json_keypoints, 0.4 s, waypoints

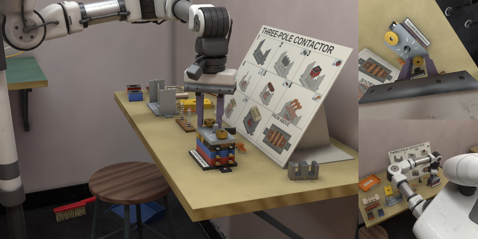R 494 -438 79, 0 0 -100, -60 80 0, 32. Base. Camera -180 -1173 424, 59 74 -32, 78 -62 0
{"arm": {"points": [493.8, -438.6, 199.3, 509.4, -459.2, 79.3, 478.3, -417.6, 79.3]}, "base": [0.0, 0.0, 0.000]}

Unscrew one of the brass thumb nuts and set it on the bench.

{"arm": {"points": [493.7, -438.7, 200.1, 486.6, -463.8, 80.1, 500.9, -413.8, 80.1]}, "base": [0.0, 0.1, 0.000]}
